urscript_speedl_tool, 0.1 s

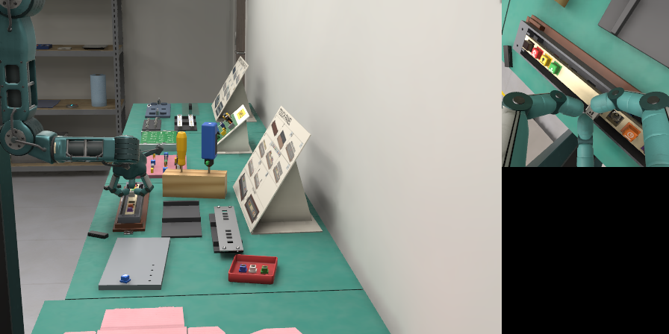R -327 576 1855, -5 86 50, 10 51 -86, 12, tips 0 -11 133, 14 8 137, -14 8 137. Base. Camera 638, 0 26 97, 100 -1 0

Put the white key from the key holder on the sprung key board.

speedl(in_tool([-0.006, 0.037, 0.050, -0.11, 0.04, 0.09]), a=5)
rq_move(255)
set_thumb([0.000, 0.000, 0.000])
set_index([0.000, 0.000, 0.000])
set_middle([0.000, 0.000, 0.000])
set_base([0.000, 0.000, 0.00])
